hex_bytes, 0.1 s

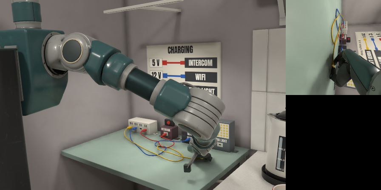R 232 454 1082, 57 67 48, -56 -11 82, 1, tips 16 35 106, 18 58 108, 6 45 63, -10 43 56, -22 42 51. Base. Camera 455, -1 17 99, 100 5 0

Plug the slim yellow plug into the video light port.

800800800800800800FFF800800800800800800800800800800800800800800800800800800
